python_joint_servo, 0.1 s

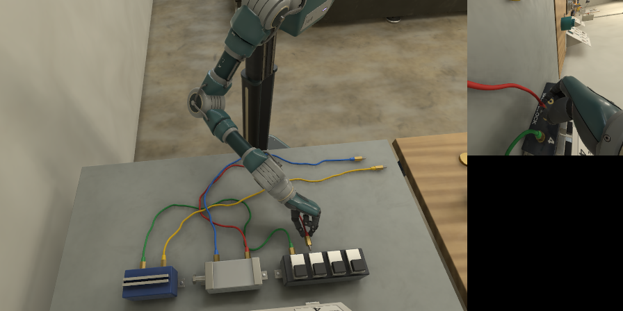R joints -18 33 16 102 -126 38 98, 472 -410 44, 54 -45 -71, 65 76 1, 0, tips 15 37 124, 16 59 125, 6 45 62, -10 43 56, -22 42 51. Torso joints 842. Base. Camera 535 -727 910, -40 35 -85, 70 71 -4
arm.servo_j([-0.313, 0.569, 0.288, 1.772, -2.193, 0.656, 1.716])
arm.gripper.move(0.000)
arm.move_thumb(0.015, 0.037, 0.124)
arm.move_index(0.016, 0.059, 0.125)
arm.move_middle(0.006, 0.045, 0.062)
arm.move_ring(-0.010, 0.043, 0.056)
arm.move_little(-0.022, 0.042, 0.051)
torso.move(0.842)
base.move(0.000, 0.000, 0.000)

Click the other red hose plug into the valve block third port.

arm.servo_j([-0.290, 0.577, 0.293, 1.760, -2.201, 0.690, 1.749])
arm.move_thumb(0.016, 0.049, 0.120)
arm.move_index(0.018, 0.047, 0.121)
arm.move_middle(0.006, 0.045, 0.063)
arm.move_little(-0.021, 0.041, 0.051)
